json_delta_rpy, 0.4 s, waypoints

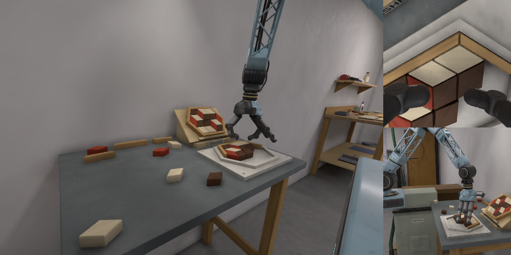R 542 -357 70, 2 -1 -100, -65 -76 -1, 40, tips 0 -33 158, 30 125 157, 0 31 160, -30 125 157. Base. Camera 183 343 295, 68 -69 -24, -70 -71 7

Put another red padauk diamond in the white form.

{"arm": {"position": {"x": 85.5, "y": 129.9, "z": 1.1}, "rotation": {"roll": 0.6, "pitch": 0.7, "yaw": -12.8}, "thumb": {"thumb_x": 0.0, "thumb_y": 0.0, "thumb_z": 0.1}, "index": {"index_x": 0.0, "index_y": 0.4, "index_z": -0.6}, "middle": {"middle_x": 0.0, "middle_y": 0.1, "middle_z": -0.1}, "ring": {"ring_x": 0.0, "ring_y": -0.6, "ring_z": 0.4}}}
